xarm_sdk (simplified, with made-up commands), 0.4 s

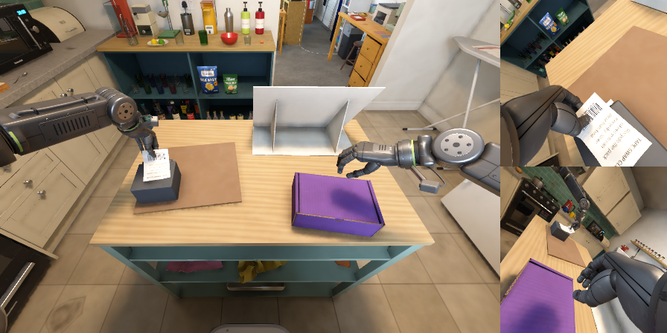R 472 -248 1030, 16 30 -94, 44 83 34, 12, tips 12 27 105, 18 52 105, 4 52 105, -11 52 102, -24 54 92. L 592 312 970, -34 -5 -94, -93 -12 35, 0, tips 14 -42 100, 18 -50 106, 4 -47 105, -10 -55 102, -23 -57 92. Base. Head 0 47. Camera 135 0 1414, 68 0 -73, 0 -100 0
right.set_servo_cartesian([471.8, -247.8, 1029.7, 160.2, -0.2, 152.1])
right.set_gripper_position(129)
right.move_thumb(12.4, 27.0, 104.7)
right.move_index(17.6, 51.9, 104.8)
right.move_middle(3.6, 51.7, 105.4)
right.move_ring(-10.5, 52.4, 102.3)
right.move_little(-23.6, 54.1, 92.2)
left.set_servo_cartesian([592.1, 311.9, 970.5, 159.7, 0.0, -82.4])
left.set_gripper_position(0)
left.move_thumb(14.0, -41.7, 100.3)
left.move_index(18.1, -49.8, 105.7)
left.move_middle(3.5, -46.5, 104.5)
left.move_ring(-10.4, -54.9, 102.4)
left.move_little(-23.1, -56.9, 91.8)
base.move(0.0, 0.0, 0.0)
head.move(0.0, 46.9)

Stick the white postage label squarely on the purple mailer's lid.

right.set_servo_cartesian([469.8, -247.8, 1030.7, 160.1, 0.0, 152.1])
right.set_gripper_position(127)
right.move_thumb(12.9, 27.5, 104.0)
right.move_index(17.6, 52.1, 104.9)
right.move_middle(3.6, 51.0, 105.0)
right.move_little(-23.5, 54.0, 92.1)
left.set_servo_cartesian([548.1, 306.6, 1023.9, 169.7, 0.2, -82.4])
left.move_thumb(11.0, -40.7, 102.3)
left.move_index(16.5, -37.5, 103.0)
left.move_middle(3.4, -35.8, 100.7)
left.move_little(-22.9, -57.0, 91.7)
base.move(-0.2, -0.1, 0.0)
